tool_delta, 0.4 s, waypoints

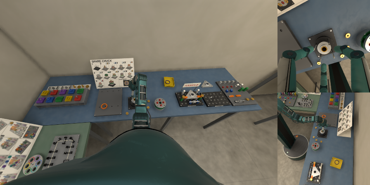R -31 689 494, 1 100 1, 68 0 -73, 66, tips 0 -41 153, 36 21 152, -36 21 153. Base. Head 8 54. Camera 837, 0 81 58, 100 0 0

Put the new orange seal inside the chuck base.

R506499503500499500499t500499500i500500500m500500500 B497500504 E500500
